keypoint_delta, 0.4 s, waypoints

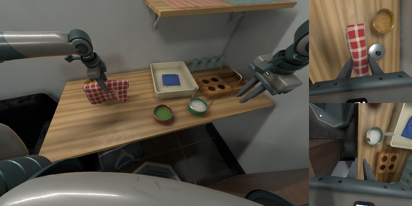R 381 341 295, 7 99 15, -14 -14 98, 20. L -286 424 451, -4 99 14, -21 -14 97, 52. Base. Head 8 52. Camera 546, 0 79 61, 100 0 0

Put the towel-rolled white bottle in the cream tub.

R501500500499500500499500500 L664503527504490507491496552 B500500500
